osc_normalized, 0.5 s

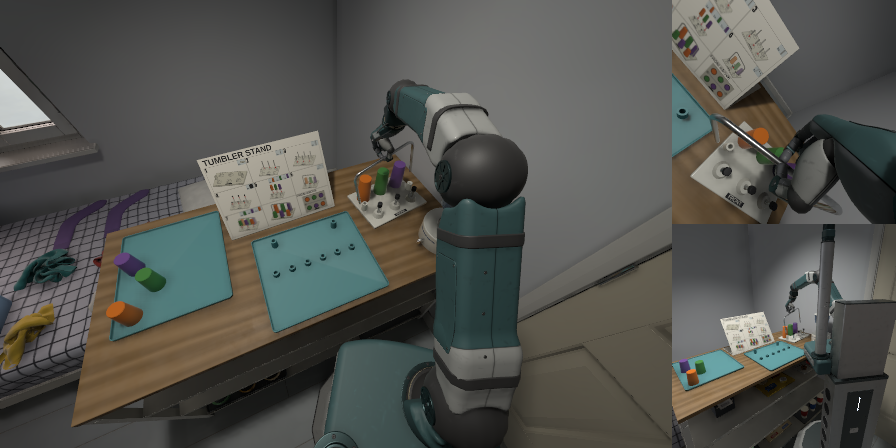R 679 161 261, -9 -30 -95, 78 57 -26, 0, tips 18 35 106, 19 52 108, 7 44 63. Base. Camera 13 188 765, 60 12 -79, 20 -98 0

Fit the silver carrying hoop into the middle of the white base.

[0.088, -0.112, 0.015, -0.015, -0.013, -0.005, 1.00, 0.000, 0.000, 0.000, -0.001, 0.000, -0.006, 0.000, 0.003, -0.007, 0.000, 0.000, 0.000]
